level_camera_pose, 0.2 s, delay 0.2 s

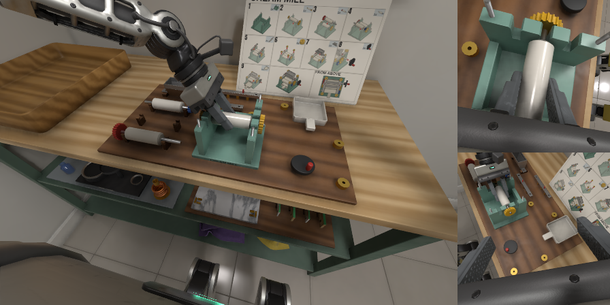R 260 19 249, -52 66 54, 52 -26 81, 110. L 1 280 341, 57 81 -13, -23 0 -97, 33. Base. Head 14 50. Camera 1165, 0 77 64, 100 0 0
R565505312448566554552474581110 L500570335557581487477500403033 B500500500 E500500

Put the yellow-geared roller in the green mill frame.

L500570335557581487477500403044
